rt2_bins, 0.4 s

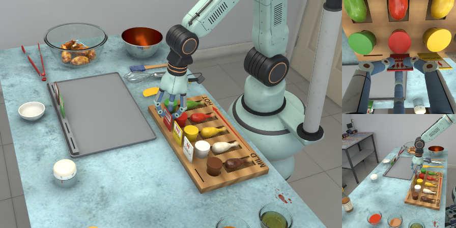R 352 44 81, 9 1 -100, 53 85 6, 22, tips 0 -19 146, 16 9 147, -17 9 147. Base. Camera 822 978 871, -36 -71 -61, -91 41 7

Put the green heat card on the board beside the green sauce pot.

0 130 127 144 128 128 128 212 128 126 128 130 129 128 127 129 128 128 128 128
